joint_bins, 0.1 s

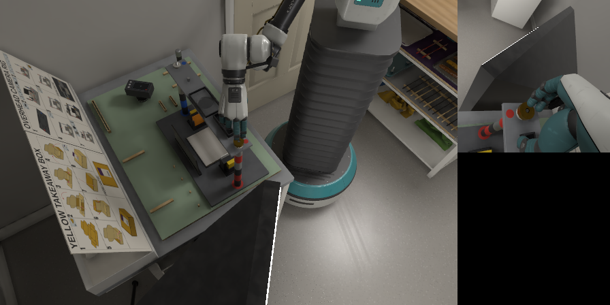R joints 41 22 100 30 -102 -5, 562 -322 1138, 1 1 -100, 98 22 1, 44, tips 15 17 124, 23 76 126, 7 77 125, -10 41 66, -22 39 60. Torso joints 447. Base. Camera 1141 -214 1948, -51 -12 -85, -22 97 -1

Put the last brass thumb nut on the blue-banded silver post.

128 128 128 128 128 128 118 128 128 128 128 128 128 128 128 128 128 128 128 128 128 128 128 128 128 128
